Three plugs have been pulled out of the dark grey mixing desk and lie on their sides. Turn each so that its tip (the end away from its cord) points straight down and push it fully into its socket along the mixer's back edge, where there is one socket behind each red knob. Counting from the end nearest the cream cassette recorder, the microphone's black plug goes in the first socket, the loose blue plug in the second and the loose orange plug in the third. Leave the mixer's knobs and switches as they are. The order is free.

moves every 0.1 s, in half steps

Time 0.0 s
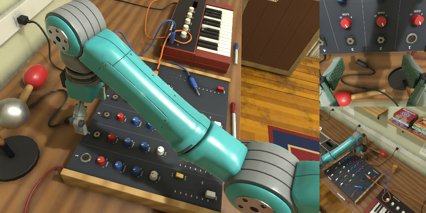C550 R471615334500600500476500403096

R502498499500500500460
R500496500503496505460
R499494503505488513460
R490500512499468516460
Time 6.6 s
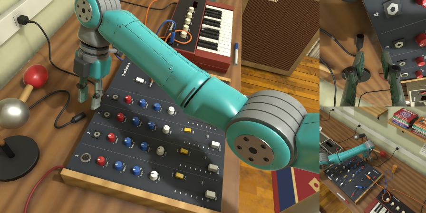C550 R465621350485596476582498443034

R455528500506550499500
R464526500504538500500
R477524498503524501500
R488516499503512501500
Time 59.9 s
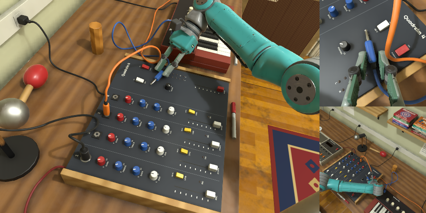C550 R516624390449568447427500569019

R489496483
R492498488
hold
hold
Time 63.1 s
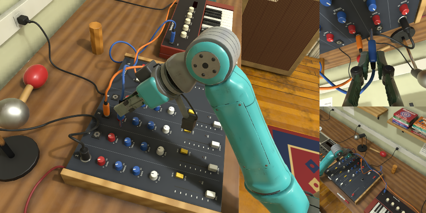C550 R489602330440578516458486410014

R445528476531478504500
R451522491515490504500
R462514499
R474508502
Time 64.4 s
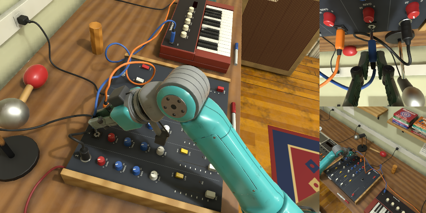C550 R477610327432570523468500405014

R502516499
R500520500
R502522499
R501520497
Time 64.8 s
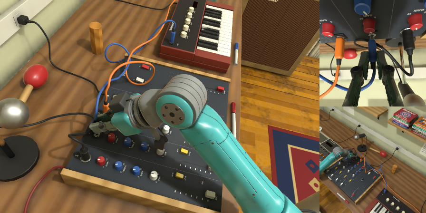C550 R477615327432569524468500405014

R501516497
R502510499
R502506499
R502506499
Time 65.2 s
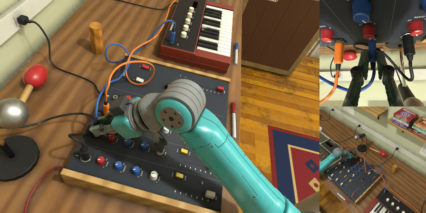C550 R477617327432569524468500405014

R502506499500498500500
hold
R500506500
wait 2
R502502499
R502500499
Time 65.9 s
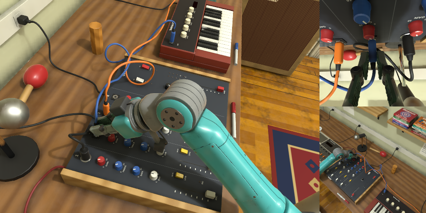C550 R477617327431569523468500405014

R502498499
R502496499
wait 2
R502494499
hold
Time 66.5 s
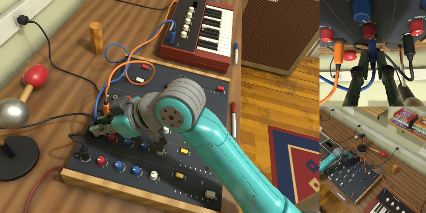C550 R477617327432570523468500405014

R504492498
R504492498
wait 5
R504494498
R504498498501500502513
hold
hold
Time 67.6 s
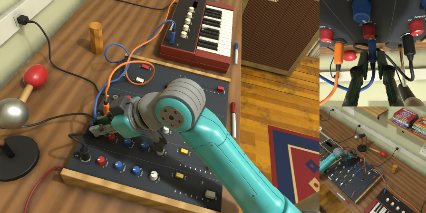C550 R477617327432569523468500405021

hold
hold
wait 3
R511494495
R524488490
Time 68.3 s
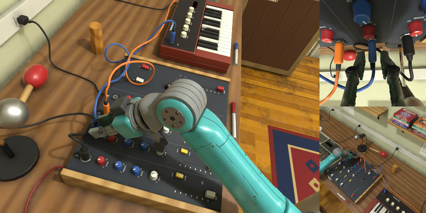C550 R477617327431569523468500405027

R540478486
R554472482
R567464477
R575460476
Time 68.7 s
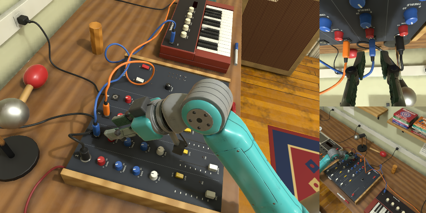C550 R489611323431569523468500405027

R568460479
R555464481
R542470486
R530478489
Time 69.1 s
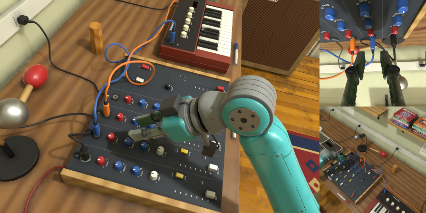C550 R500605319431569523468500405027

R515486495
R506494499
hold
hold
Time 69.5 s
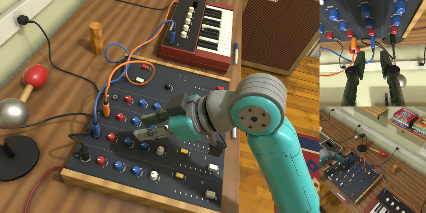C550 R503603318431569523468500405027

hold
hold
hold
hold
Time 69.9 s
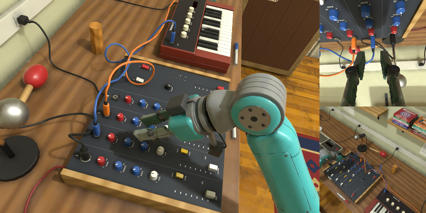C550 R503603318431569523468500405027

hold
hold
hold
hold
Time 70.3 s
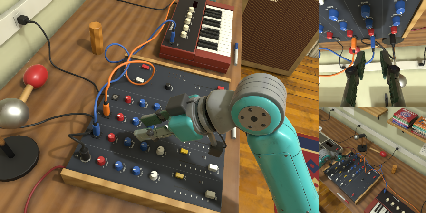C550 R503603318431569523468500405027

done
